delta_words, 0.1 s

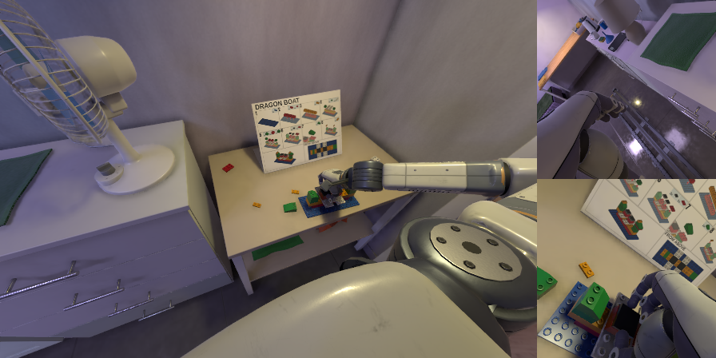R 212 533 407, 0 100 0, -26 0 97, 19, tips 17 23 106, 18 70 108, 6 44 63, -10 43 56, -22 42 51. L -344 79 41, -1 100 -6, 100 2 4, 96, tips 15 12 123, 21 -106 124, 4 -106 125, -13 -107 122, -28 -104 102. Base. Head -29 48. Camera 601, 0 74 67, 100 0 0

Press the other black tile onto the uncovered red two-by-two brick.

R up 3 tipaway 0 open 7t499495501i499506500m500500506r500496504l501497503 L right 0 B500500500 E500500
